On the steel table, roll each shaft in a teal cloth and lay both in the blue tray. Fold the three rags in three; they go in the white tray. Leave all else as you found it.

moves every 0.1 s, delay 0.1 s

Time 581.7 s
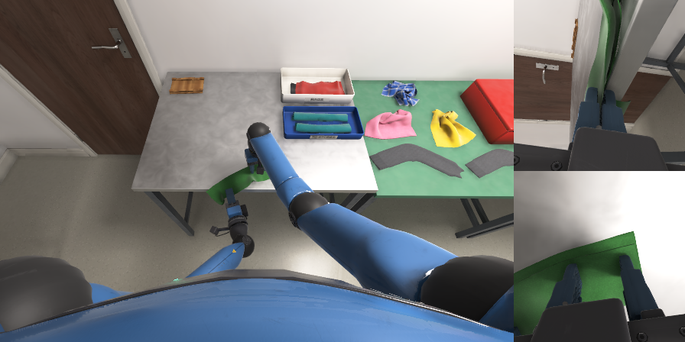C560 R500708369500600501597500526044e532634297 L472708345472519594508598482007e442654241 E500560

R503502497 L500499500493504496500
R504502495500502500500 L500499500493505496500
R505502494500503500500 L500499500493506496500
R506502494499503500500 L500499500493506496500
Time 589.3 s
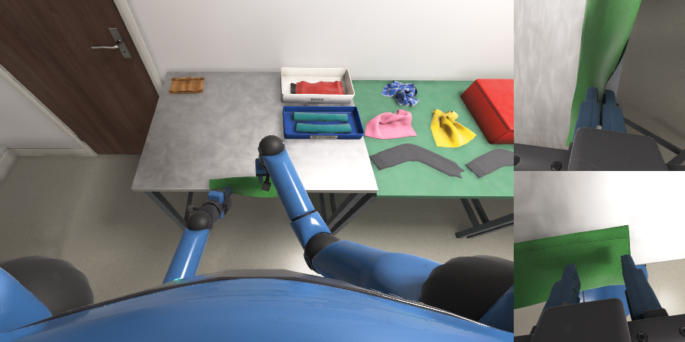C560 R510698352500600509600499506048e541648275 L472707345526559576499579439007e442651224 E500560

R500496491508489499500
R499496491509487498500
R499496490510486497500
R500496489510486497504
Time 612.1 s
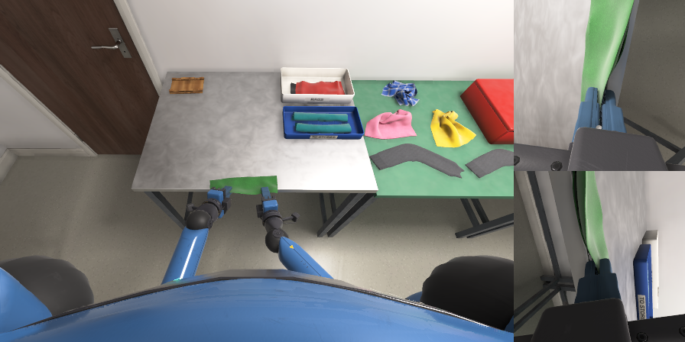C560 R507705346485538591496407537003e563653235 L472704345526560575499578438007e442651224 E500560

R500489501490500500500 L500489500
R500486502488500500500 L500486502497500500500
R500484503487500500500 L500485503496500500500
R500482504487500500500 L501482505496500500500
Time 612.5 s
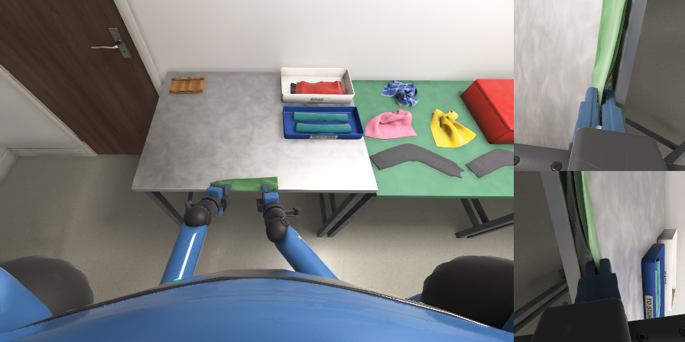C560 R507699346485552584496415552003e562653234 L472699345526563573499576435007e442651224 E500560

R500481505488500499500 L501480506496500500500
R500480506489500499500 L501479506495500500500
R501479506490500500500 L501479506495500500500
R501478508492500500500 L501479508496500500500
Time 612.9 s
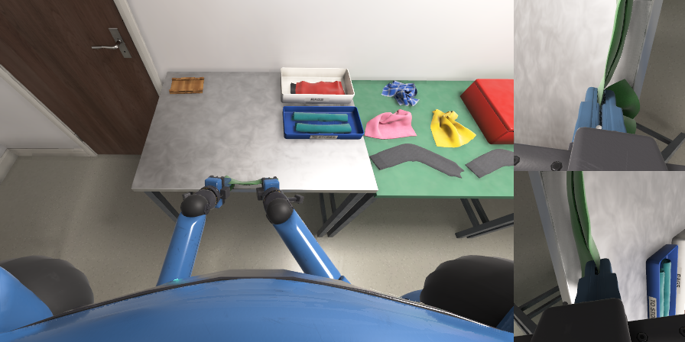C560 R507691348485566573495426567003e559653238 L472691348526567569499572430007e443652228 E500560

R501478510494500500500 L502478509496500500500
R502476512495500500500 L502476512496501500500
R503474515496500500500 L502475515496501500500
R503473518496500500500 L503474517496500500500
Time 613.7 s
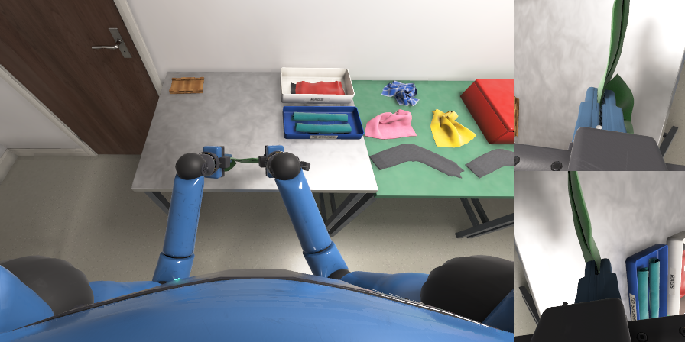C560 R509669361486577562496437578003e548653257 L474669360527575560499563422007e447653251 E500560

R504477524498500500500 L503477525497500500500
R503480525498500500500 L503480525
R503483525 L504483525499500500500
R504485527 L504485527499500500500
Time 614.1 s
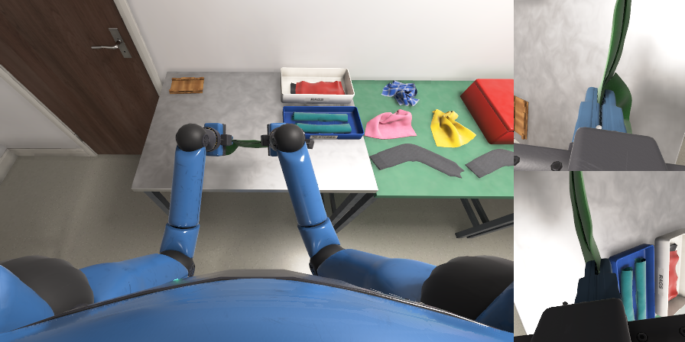C560 R510659372485580559495440580003e544649271 L476659371527578557498559420007e449651268 E500560

R503487530 L503487529499500500500
R503488533499500500500 L503488532
R503489535 L503489535
R503490536 L503490536
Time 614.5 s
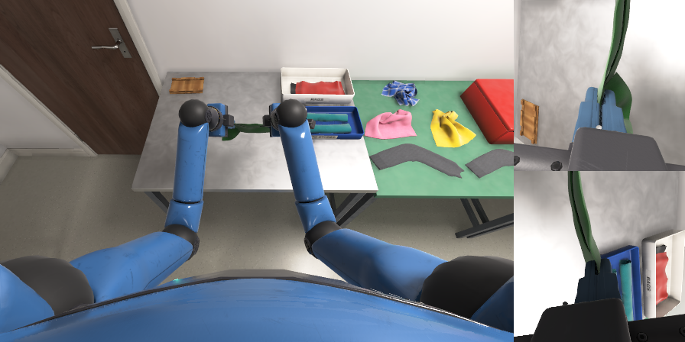C560 R511653383486580558495441580003e541644285 L477653383527578556499558419007e451645283 E500560

R504491535 L503490536499500500500
R503491533500500500500 L503491533
R503492530 L503492530
R502493525 L502493525
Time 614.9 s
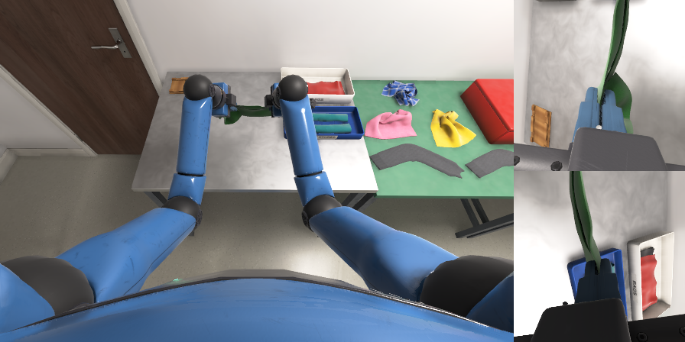C561 R513649399486581557495442581003e540636298 L478649399527579555498557418006e453637297 E500560

R502494519500500500500 L501494519
R501496510 L500496510
hold
R500499499 L500499499
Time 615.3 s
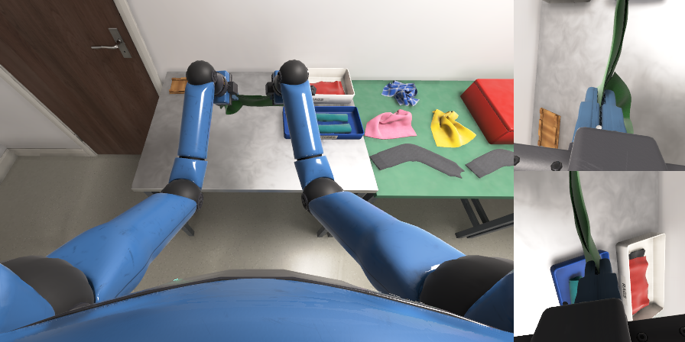C561 R514647410486581557495442581003e539630304 L479647409527579555498557418006e454631304 E500560

hold
hold
hold
hold
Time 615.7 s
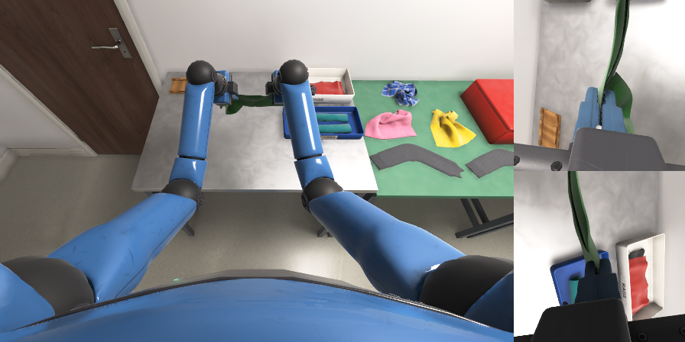C560 R514646410486581557495442581003e539630305 L479646409527579555498558418006e454631304 E500560

L500500500
hold
hold
hold
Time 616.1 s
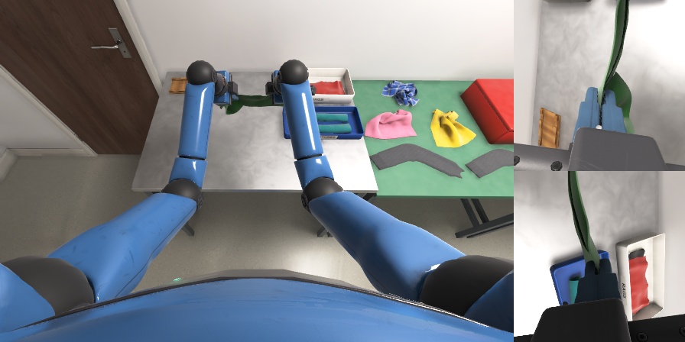C561 R514647410486581557495442581003e539630305 L479647409527579555498558418006e454631304 E500560

hold
hold
hold
hold
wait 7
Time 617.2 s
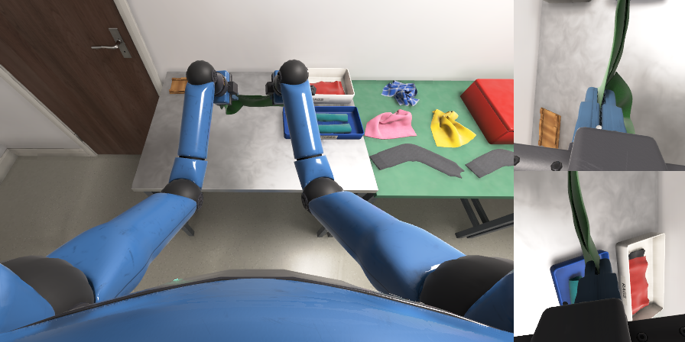C560 R514647410486581557495442581003e539630305 L479647409527579555498558418006e454631304 E500560

hold
hold
hold
hold
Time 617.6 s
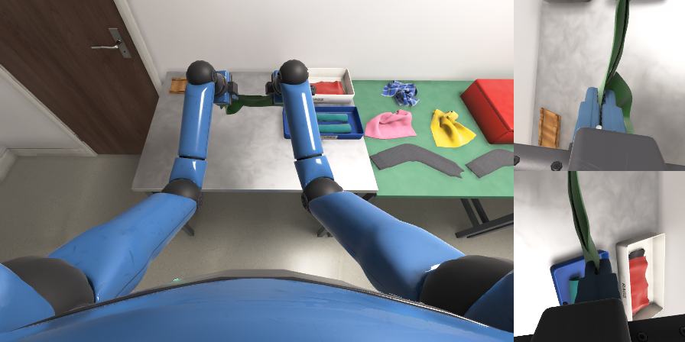C560 R514647410486581557495442581003e539630305 L479647409527579555498558418006e454631304 E500560

hold
hold
hold
hold
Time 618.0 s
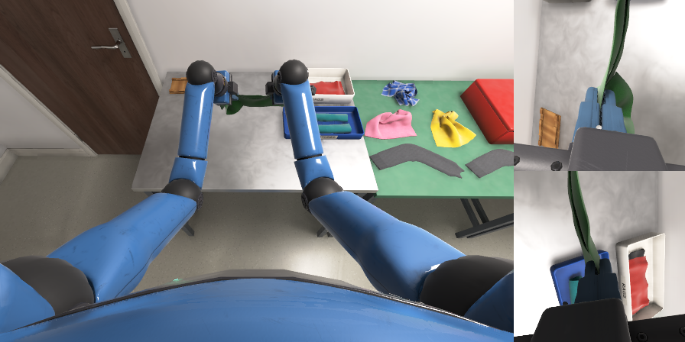C560 R514647410486581557495442581003e539630305 L479647409527579555498558418006e454631304 E500560

hold
hold
hold
hold
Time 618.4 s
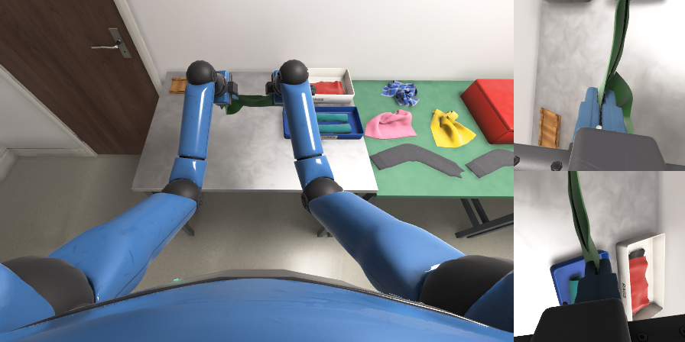C560 R514647410486581557495442581003e539630305 L479647409527579555498558418006e454631304 E500560

hold
hold
hold
hold
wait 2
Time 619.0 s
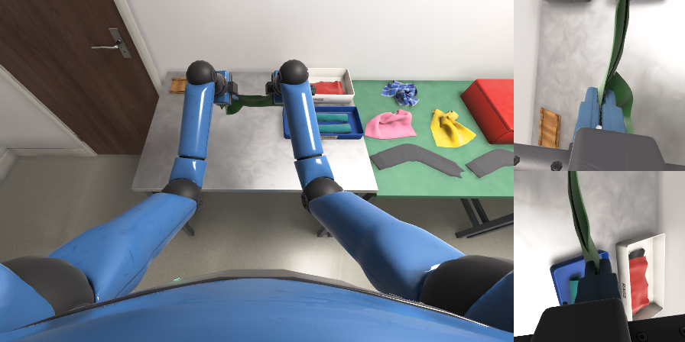C560 R514647410486581557495442581003e539630305 L479647409527579555498558418006e454631304 E500560

hold
hold
hold
hold
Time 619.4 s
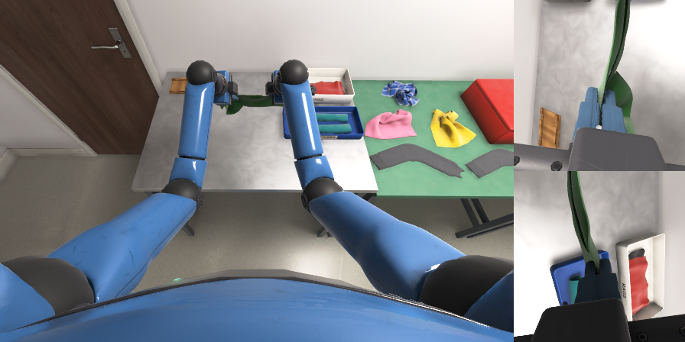C560 R514647410486581557495442581003e539630305 L479647409527579555498558418006e454631304 E500560

hold
hold
hold
hold
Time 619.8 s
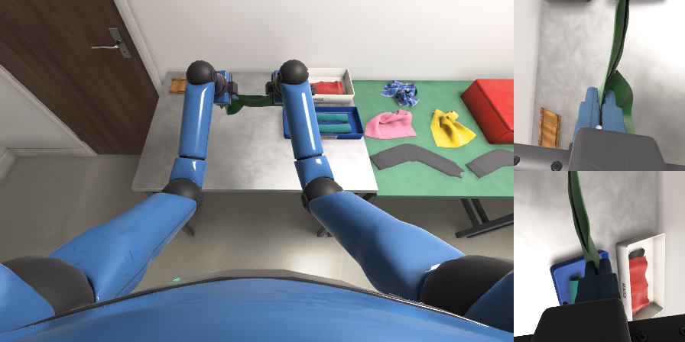C560 R514647410486581557495442581003e539630305 L479647409527579555498558418006e454631304 E500560

hold
hold
hold
hold
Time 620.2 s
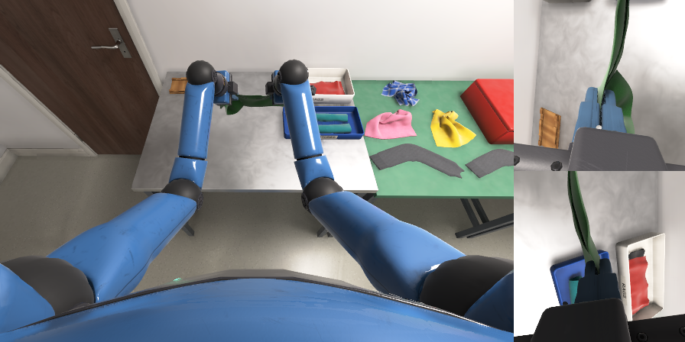C560 R514647410486581557495442581003e539630305 L479647409527579555498558418006e454631304 E500560

hold
hold
hold
hold
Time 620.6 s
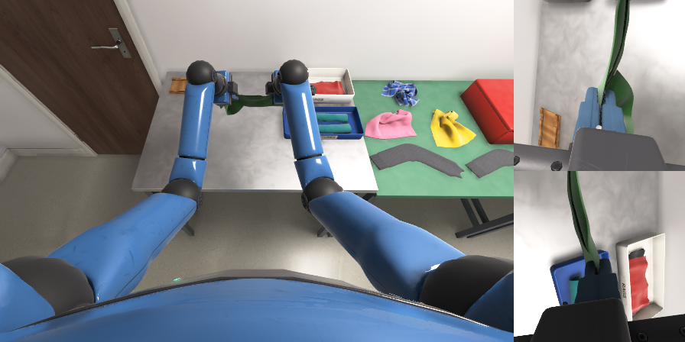C560 R514647410486581557495442581003e539630305 L479647409527579555498558418006e454631304 E500560

hold
hold
hold
hold
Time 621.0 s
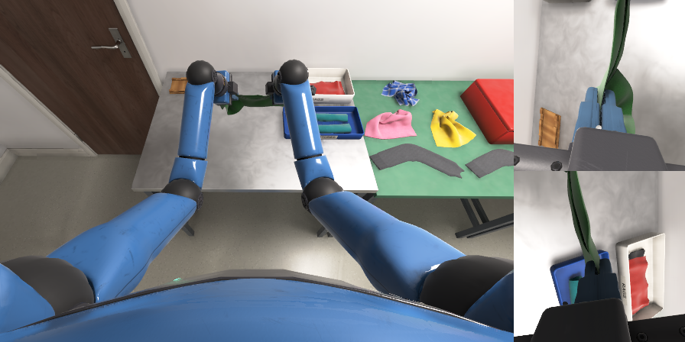C560 R514647410486581557495442581003e539630305 L479647409527579555498558418006e454631304 E500560

hold
hold
hold
hold
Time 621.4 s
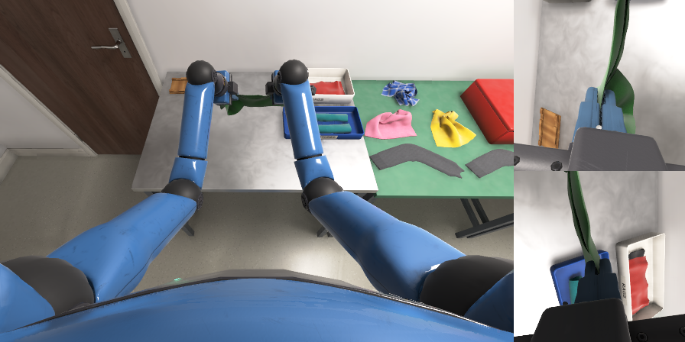C560 R514647410486581557495442581003e539630305 L479647409527579555499558418006e454631304 E500560

hold
hold
hold
hold
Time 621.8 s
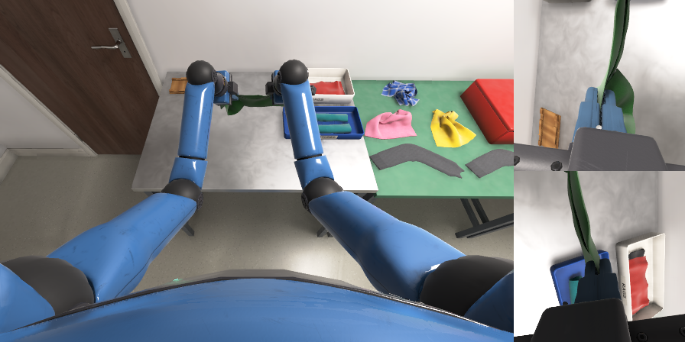C560 R514647410486581557495442581003e539630305 L479647409527579555498558418006e454631304 E500560

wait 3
B502497500
B507491500
B512485500
B516480500
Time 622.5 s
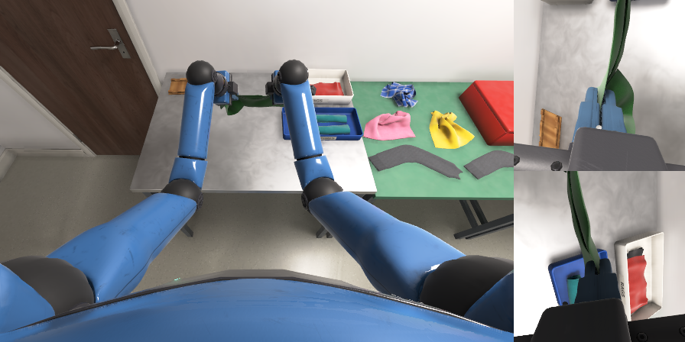C560 R514646410486581558495441581003e540630305 L480646410527579555499558418006e454631304 E500560

B519475500
B523470500
B525466500
B527464501
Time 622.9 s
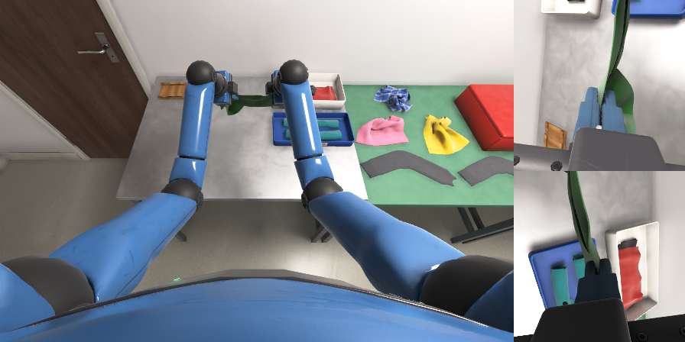C560 R514646410486581557495442581003e538630303 L479647409527579555499558418006e452631302 E500560

B529463501
B530462500
B529462500
B528463500
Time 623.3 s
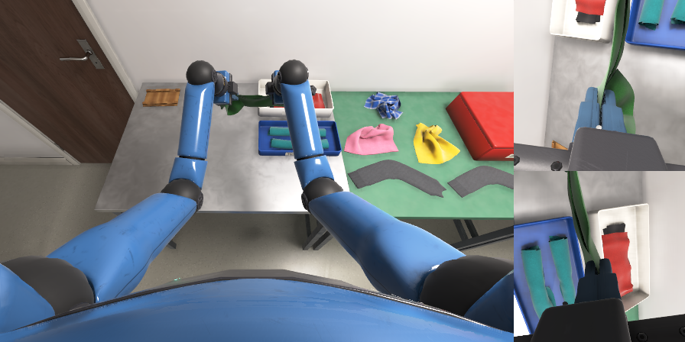C560 R514646410486581557495442581003e537630303 L479647409527579555498558418006e452631302 E500560

B526465500
B524469500
B521473500
B517478500
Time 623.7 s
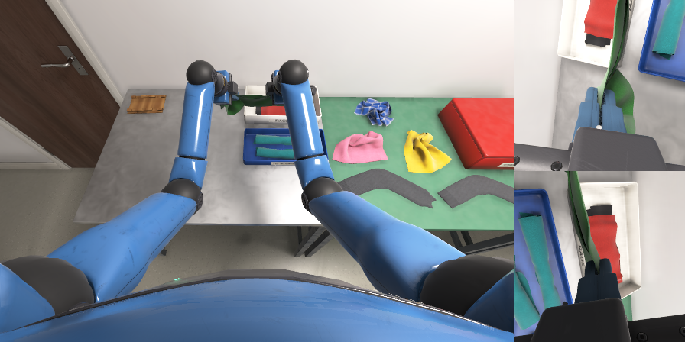C561 R513647410485581557495442581003e537630303 L479647409527579555498557418006e451631302 E500560

B513483501
B509489500
B504494500
hold
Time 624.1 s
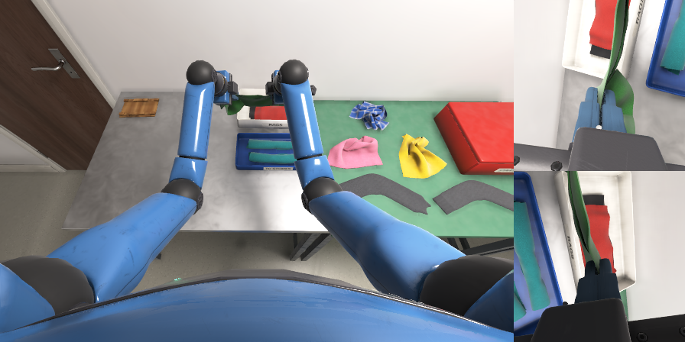C561 R513647410485581557495442581003e538630304 L479647409527579555498557418006e453631303 E500560

hold
B501499500
B502498500
B503497500
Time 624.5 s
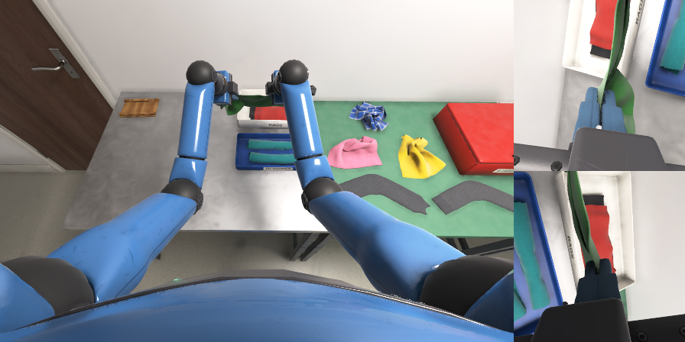C560 R514646410486581557495442581003e540630305 L479646410527579555499558418006e454631305 E500560

B503496500
B504495500
B504495500
B504495500
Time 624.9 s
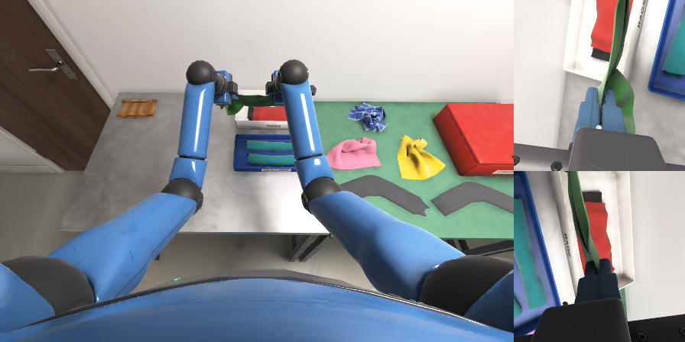C561 R513647410486581557495442581003e539630304 L479647409527579555498557418006e453631303 E500560

B504494500
B505493500
B505493500
B506493500
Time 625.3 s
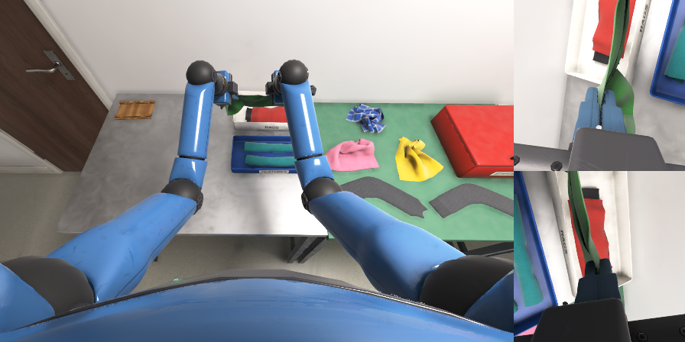C560 R514646410486581557495442581003e540630305 L479647409527579555499558418006e454631304 E500560

B506492500
B506492500
B506492500
B506492500
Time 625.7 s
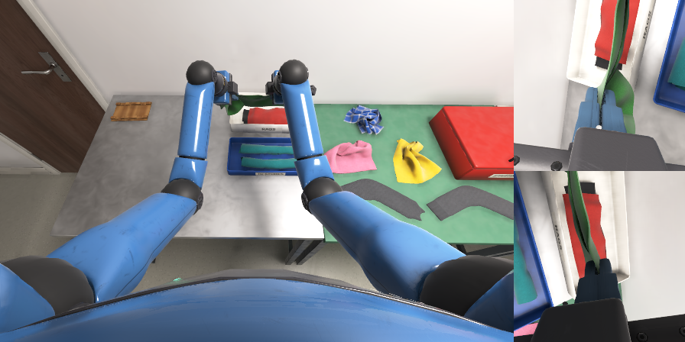C561 R514647410486581557495442581003e539630304 L479647409527579555498558418006e453631303 E500560

B506492500
B506492500
B507491500
B507492500
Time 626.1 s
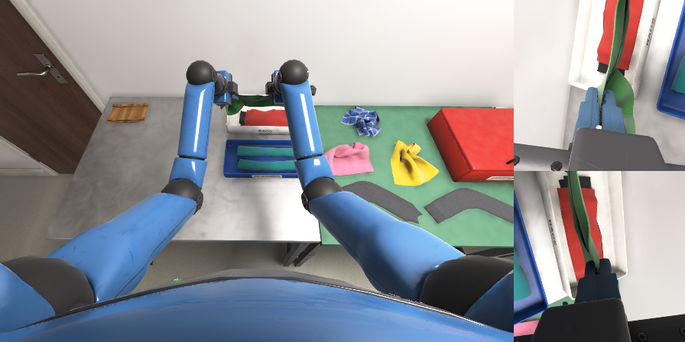C560 R514647410486581557495442581003e539630304 L479647409527579555498558418006e453631304 E500560

B506492500
B505492500
B506492500
B506493500
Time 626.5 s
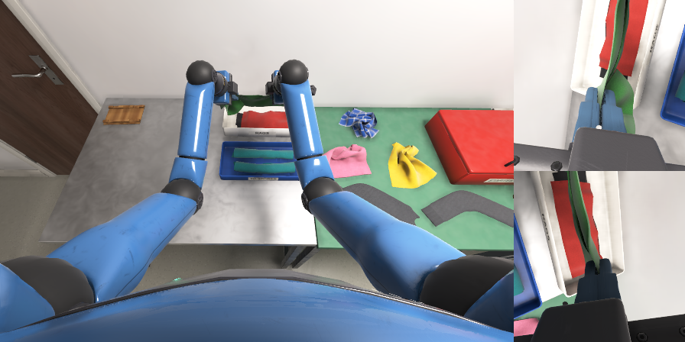C561 R514647410486581557495442581003e539630304 L479647409527579555498557418006e453631303 E500560

B505494500
B504494500
B504494500
B504495500
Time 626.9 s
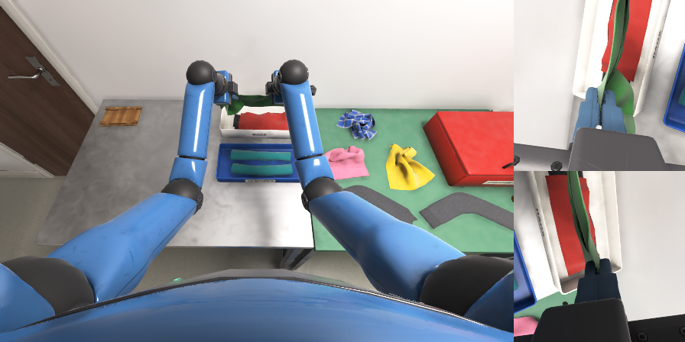C561 R514647410486581557495442581003e539630304 L479647409527579555498557418006e453631303 E500560

B504496500
B503496500
B502497500
B502498500
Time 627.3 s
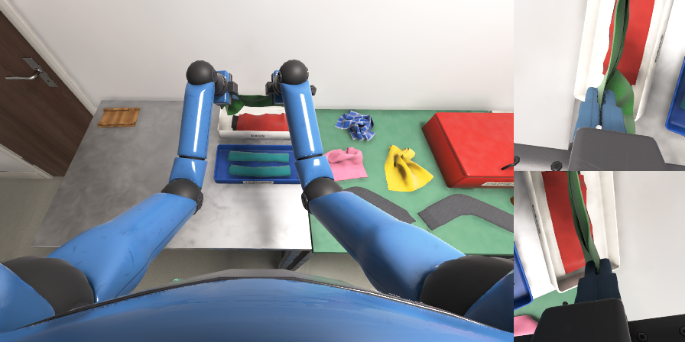C561 R514647410486581557495442581003e539630304 L479647409527579555498558418006e453631304 E500560

B502498500
hold
hold
hold
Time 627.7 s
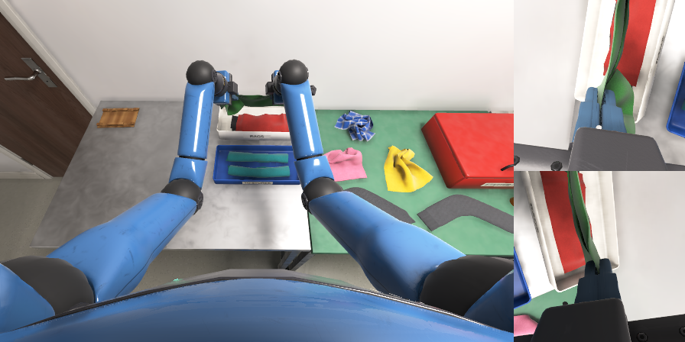C561 R514647410486581557495442581003e539630305 L479647409527579555498558418006e454631304 E500560

hold
hold
hold
hold
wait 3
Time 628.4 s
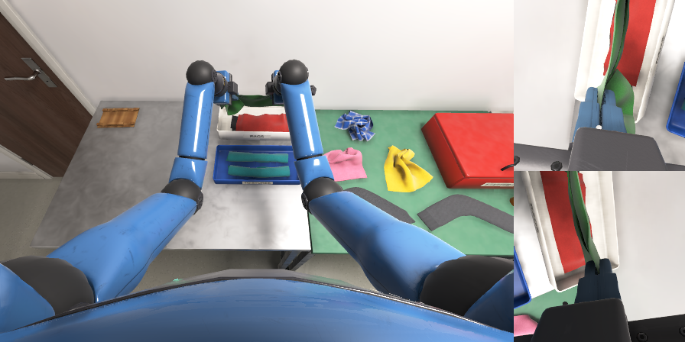C560 R514647410486581557495442581003e540630305 L479647409527579555498558418006e454631304 E500560

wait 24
R500499500e500502501 Le500502501
Re499504502 L500499500e500504502
Re499506503 Le500506503
Re499507503 Le500507504
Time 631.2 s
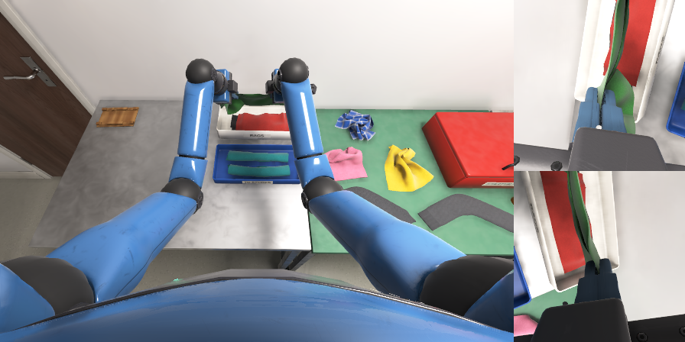C560 R514645410486581557495442581003e539630305 L479645409527579555498558418006e454631304 E500560

Re499508504 Le501508504
Re499509505 L500499499e501509505
R500499499e499510505 Le501510505
Re499511506 Le501511506
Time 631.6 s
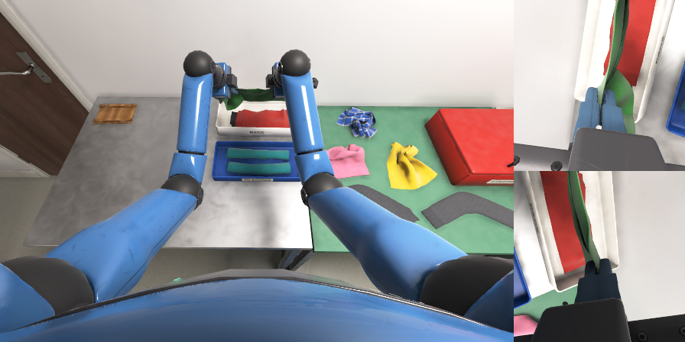C560 R514640410486581557495442581003e539628307 L479640409527579555498558418006e454629306 E500560

Re498511507 Le501511507
R500499500e498511507 L500499500e501512508
Re498512508 Le501512508
Re498512508 Le501512508
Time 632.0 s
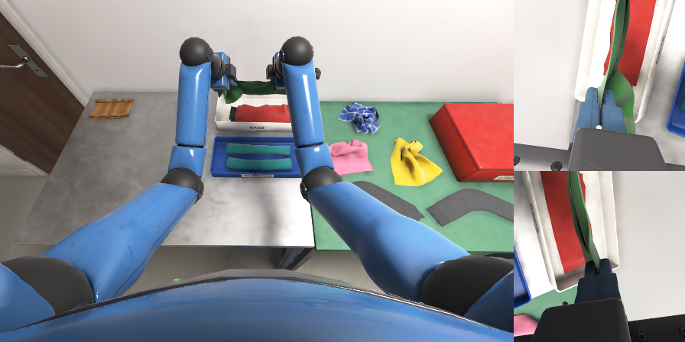C560 R514631410486581557495442581003e538624309 L479631409527579555499558418006e454625309 E500560

Re498511508 Le501511508
Re498510508 Le501511508
Re498510508 Le501511508
Re498510508 Le501510508
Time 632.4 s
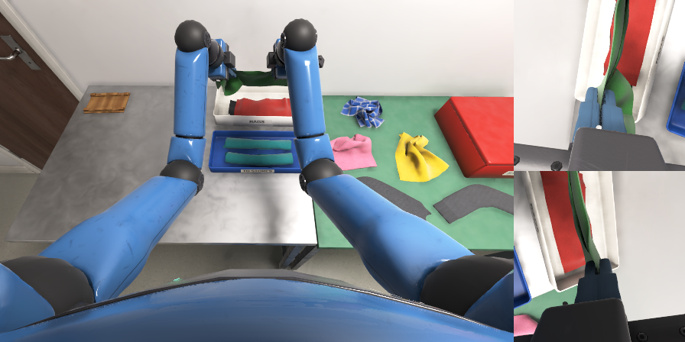C560 R514623410486581557495442581003e538621313 L479623409527579555498558418006e455623312 E500560

Re498510508 Le501510508
Re498510508 Le501510508
Re498509508 Le501510508
Re498509508 Le501509508
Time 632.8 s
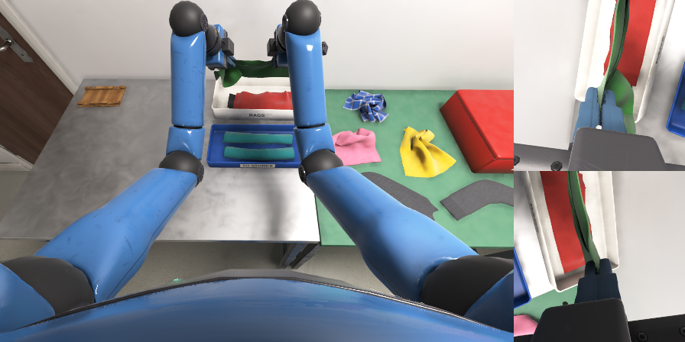C560 R514612410486581557495442581003e537616316 L479613409527579555499558418006e455617316 E500560

Re498509508 Le501509508
Re498508508 L500500500e501509508
Re499507506 Le501507507
R500500500e499505505 Le501505505
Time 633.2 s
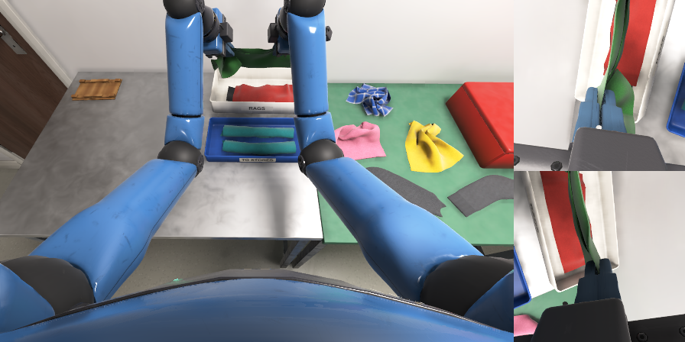C560 R514603410486581557495442581003e536611320 L479604409527579555498558418006e456612320 E500560

Re499505504 Le501505504
L500500499
R500500499e499503502 Le500503502
Re500503502
